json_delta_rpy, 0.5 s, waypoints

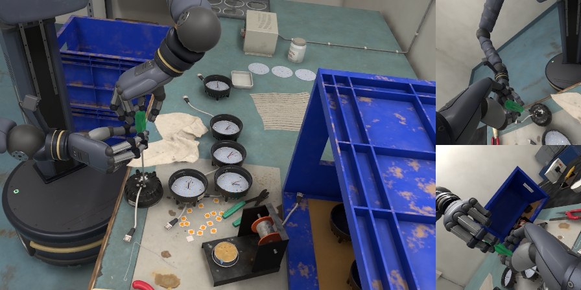R 601 -40 203, 9 100 1, 100 -9 0, 13, tips 15 31 124, 24 60 126, 7 58 125, -10 43 56, -22 41 51. L 602 -35 249, 1 0 -100, 61 79 1, 25, tips 15 -27 124, 24 -67 125, 6 -67 125, -10 -41 59, -22 -40 53. Camera 1139 -360 743, -52 53 -67, 65 75 9

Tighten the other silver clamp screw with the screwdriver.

{"right": {"position": {"x": 0.1, "y": 0.1, "z": -2.7}, "rotation": {"roll": -0.2, "pitch": 0.2, "yaw": 0.0}, "grip": 0.00, "thumb": {"thumb_x": 1.6, "thumb_y": 20.3, "thumb_z": -7.0}, "index": {"index_x": -1.8, "index_y": -12.5, "index_z": -3.8}, "middle": {"middle_x": -1.4, "middle_y": -8.9, "middle_z": -4.5}, "ring": {"ring_x": -0.1, "ring_y": 0.3, "ring_z": -0.2}, "little": {"little_x": 0.4, "little_y": 0.0, "little_z": 0.0}}, "left": {"position": {"x": -3.5, "y": 1.4, "z": -0.1}, "rotation": {"roll": 0.4, "pitch": 0.6, "yaw": 2.8}, "grip": 0.27, "thumb": {"thumb_x": 0.1, "thumb_y": -0.3, "thumb_z": 0.0}, "index": {"index_x": -0.1, "index_y": -0.6, "index_z": 0.0}, "middle": {"middle_x": 0.0, "middle_y": -0.7, "middle_z": 0.0}, "ring": {"ring_x": 0.0, "ring_y": -0.3, "ring_z": 4.1}, "little": {"little_x": 0.6, "little_y": 0.6, "little_z": 5.8}}}
